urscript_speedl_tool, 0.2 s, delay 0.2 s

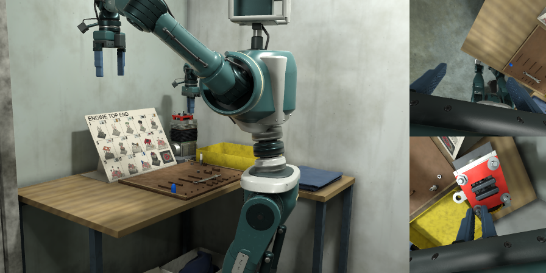R -66 260 2164, 0 100 0, -53 0 85, 13. L -288 47 1348, 0 100 0, 34 0 94, 110. Base. Camera 1330, 0 18 98, 100 -2 0

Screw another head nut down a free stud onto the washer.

speedl(in_tool([0.000, 0.000, 0.000, 0.00, -0.01, 1.96]), a=5) # right
rq_move(255) # right
speedl(in_tool([0.000, 0.000, 0.000, 0.00, 0.00, 0.00]), a=5) # left
rq_move(0) # left
set_base([0.000, 0.000, 0.00])
